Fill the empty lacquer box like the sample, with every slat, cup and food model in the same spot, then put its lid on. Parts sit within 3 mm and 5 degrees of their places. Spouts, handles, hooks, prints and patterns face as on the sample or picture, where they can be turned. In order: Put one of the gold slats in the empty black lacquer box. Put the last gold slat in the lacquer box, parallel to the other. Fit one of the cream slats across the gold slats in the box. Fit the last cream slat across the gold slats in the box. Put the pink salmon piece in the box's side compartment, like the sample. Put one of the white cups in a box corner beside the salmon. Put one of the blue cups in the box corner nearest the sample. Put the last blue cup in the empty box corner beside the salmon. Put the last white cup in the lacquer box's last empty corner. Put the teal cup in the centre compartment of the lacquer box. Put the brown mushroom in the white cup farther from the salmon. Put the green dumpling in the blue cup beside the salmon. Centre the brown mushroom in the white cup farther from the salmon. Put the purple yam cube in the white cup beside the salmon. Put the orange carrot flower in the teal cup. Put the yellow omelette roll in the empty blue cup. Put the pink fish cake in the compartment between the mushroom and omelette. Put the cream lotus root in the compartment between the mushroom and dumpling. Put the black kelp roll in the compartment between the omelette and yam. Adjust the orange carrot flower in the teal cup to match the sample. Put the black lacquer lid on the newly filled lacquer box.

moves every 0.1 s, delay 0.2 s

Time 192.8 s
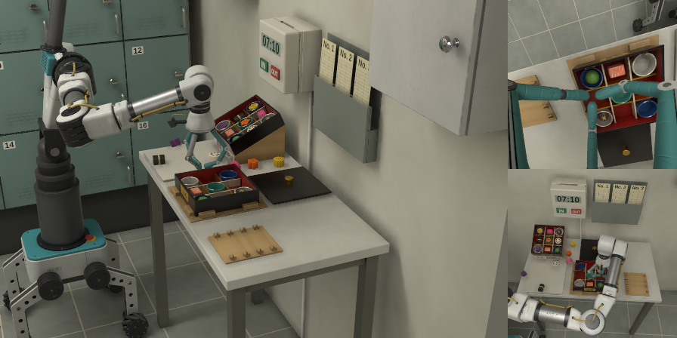C526 R457738730500600500539500592011t500488667i511506668m489506668e373690710

hold
R499499501t500497505i502502504m498501504
Rt500481519i516510519m484510519
Rt500449531i543525531m457525531
Rt500431524i554531525m446532525
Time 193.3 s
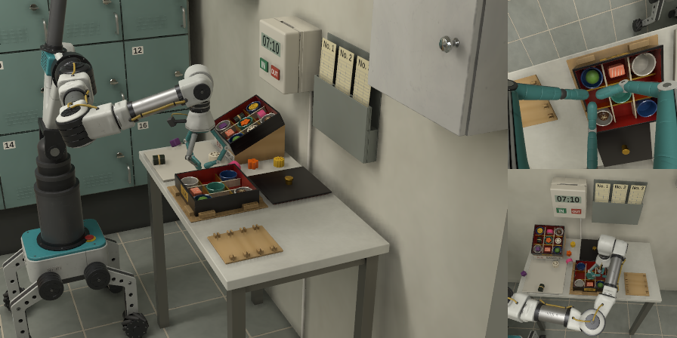C526 R457738730500600500540500592016t500485671i513507671m487507671e373690710

Rt500444509i546526510m454526510
Ri524514501
Rt500490499i510506499m489506499
Ri508505499m492505499
